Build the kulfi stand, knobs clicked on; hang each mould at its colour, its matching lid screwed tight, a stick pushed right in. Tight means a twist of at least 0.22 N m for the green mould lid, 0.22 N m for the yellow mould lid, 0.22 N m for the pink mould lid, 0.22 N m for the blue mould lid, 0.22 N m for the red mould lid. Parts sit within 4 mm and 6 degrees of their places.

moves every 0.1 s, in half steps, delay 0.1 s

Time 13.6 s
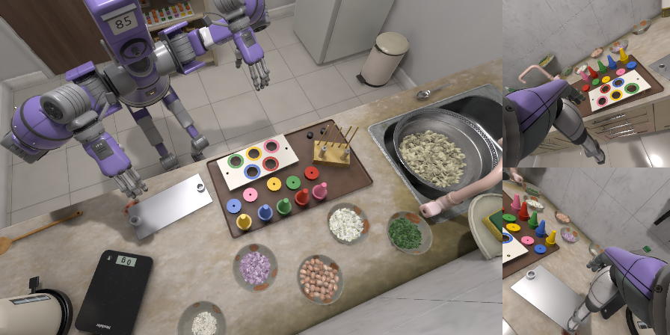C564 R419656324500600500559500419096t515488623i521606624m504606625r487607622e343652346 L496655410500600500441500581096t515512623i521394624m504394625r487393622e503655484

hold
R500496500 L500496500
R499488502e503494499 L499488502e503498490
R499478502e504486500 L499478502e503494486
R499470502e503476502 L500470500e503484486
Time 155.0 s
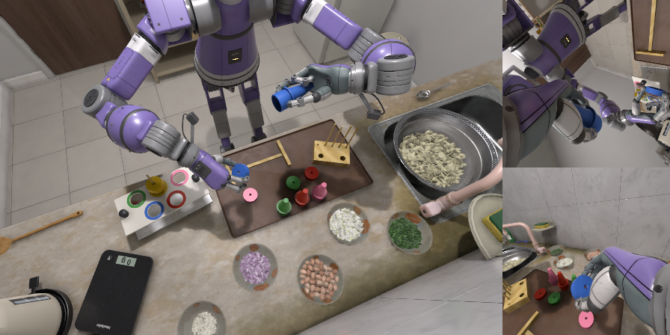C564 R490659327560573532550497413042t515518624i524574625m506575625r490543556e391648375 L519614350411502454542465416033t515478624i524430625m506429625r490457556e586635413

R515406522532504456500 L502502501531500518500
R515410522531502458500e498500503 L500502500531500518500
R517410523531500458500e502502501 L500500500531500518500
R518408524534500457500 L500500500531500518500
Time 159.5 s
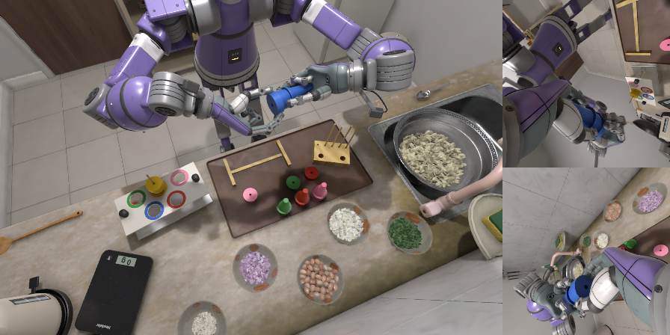C564 R511614346586500550535572440042t514518624i524574625m506575625r490544556e402636364 L519614350410501456536444425033t517478624i524430625m506430625r490457556e586634413

R502500501530500520500 L500498500439500462500e521476519
R502500501530500520500 L500498500439500462500
R502500501531500518500 L499498502438500464500
R500498500531500518500 L499498502438500464500
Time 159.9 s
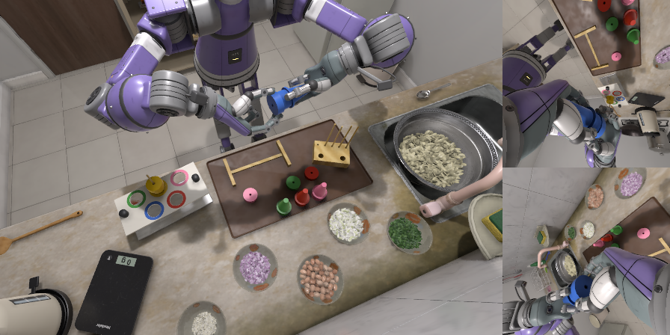C564 R511614346586501550524588459042t514518624i524574625m506575625r490544556e407632361 L519614350411505455515409461033t515478624i524430625m506429625r490457556e590630417

R500500500531500518500 L500500500439500465500
R502500501531500518500 L500500500438500464500
R502500501529500517500 L500500500439500465500
R502500501531500518500 L499500502438500464500
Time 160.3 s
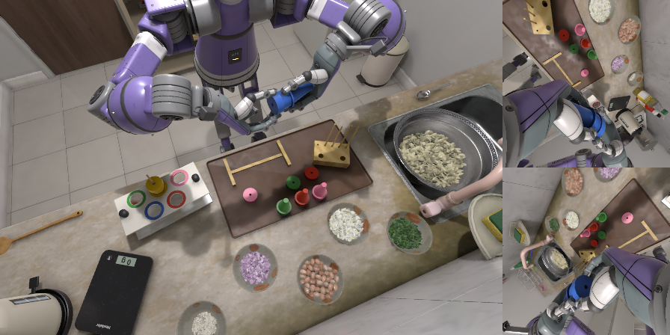C564 R511614346586500550511597481042t514518624i524574625m506575625r490544556e411629359 L519614350412506452489401507033t515478624i524430625m506429625r490457556e594629422

R500500500531500518500t505532491i498483496m500484495 L499500502439498465500
R501500498529500517500t503524495i498487498m500488497e520482493 L500500500441498466500
R503500499524500514500t501508499i499496499m500496499 L500500500451500472500
R500500500517500510500t499500500i500501500m500501500 L500500500465500480500
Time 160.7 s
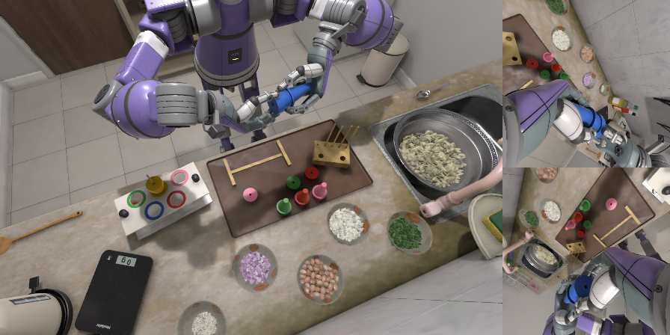C564 R511614346586500550498600504042t515517624i524574625m506575625r490544556e416626357 L519614350414506449465421549033t515478624i524430625m506429625r490457556e597632428

R498500499509500505500t500499500i500501500m500501500 L500502500483500490500
R497500498502500501500t500499500i500502500m500502500 L500500500497500498500
R498500499491500495500t500498500i500502500m500502500 L500500500516500509500
R498500499483500490500t501494500i500505500m500505500r500499502 L501500498533500519500
